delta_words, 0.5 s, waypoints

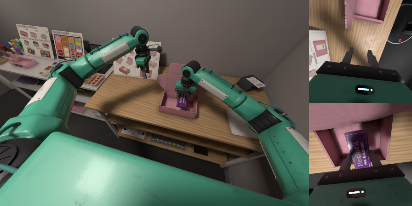R 178 518 447, 0 100 -1, 97 -1 -25, 55. L -50 406 546, 10 99 -3, -26 0 -96, 45. Base. Camera 638, 0 79 62, 100 0 0

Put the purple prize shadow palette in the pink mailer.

R left 51 down 3 away 18 tipaway 0 close 8 L right 0 B500500500
